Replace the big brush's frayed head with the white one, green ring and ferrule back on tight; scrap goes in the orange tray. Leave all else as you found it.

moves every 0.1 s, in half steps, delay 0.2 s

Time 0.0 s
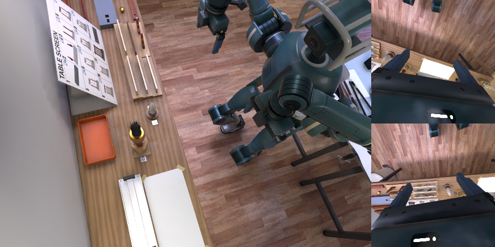C568 R536667395499600500542500409110e560634464 L568663312501600500541500409110e637627287

hold
R500494500 L500494500
R500480500e500482500 L500480500e500482500
R500464500e500464500 L500464500e500464500
R500454500e500456500 L500454500e500456500
R500454500e501458498 L500454500e499458502
R500460500e500460500 L500462500e500460500
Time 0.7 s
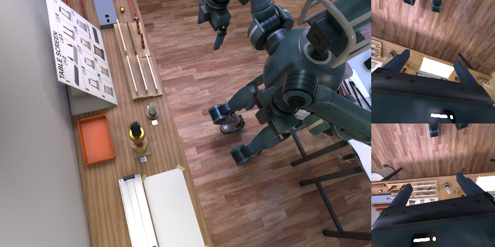C568 R536659395499600499542500409110e561627463 L568656312500600500541500409110e637621288

R500474500e498466504 L500474500e502464496
hold
hold
hold
hold
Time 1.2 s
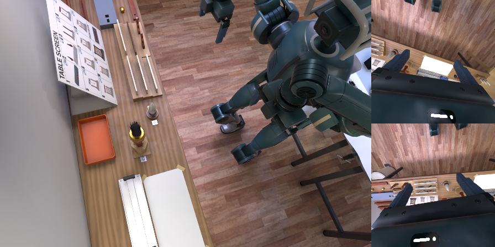C568 R536654395499600500542500409110e560620464 L568650312501600500541500409110e637614287

hold
B501500500
B508500498
B520500494
B532499491
B543499488
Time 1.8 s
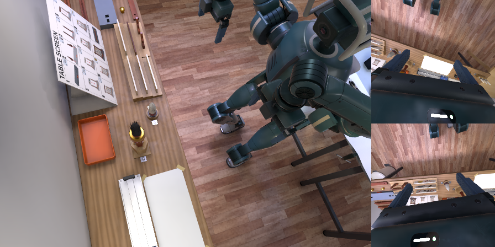C568 R533653395499600499541500409110e557620463 L565650311500600500540500409110e633614286

B551499486
B558499484
B562498483
B563498483
B561498483
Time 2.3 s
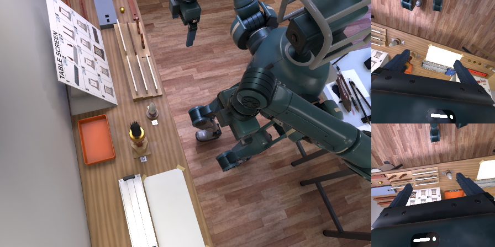C568 R506653389499600500536500407110e535620456 L533650304500600500535500406110e600614275

B557499484
B552499486
B544499488
B534499490
L504498502 B522500493
